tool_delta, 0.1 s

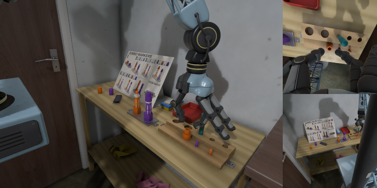R 175 283 480, 1 100 1, 73 0 -68, 33, tips 0 -29 176, 30 125 157, 0 27 178, -30 125 157. Camera 1179, 0 36 93, 100 -1 0

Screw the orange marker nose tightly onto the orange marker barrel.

R500499511500500501500t500500499i500499501m500499500r500499501
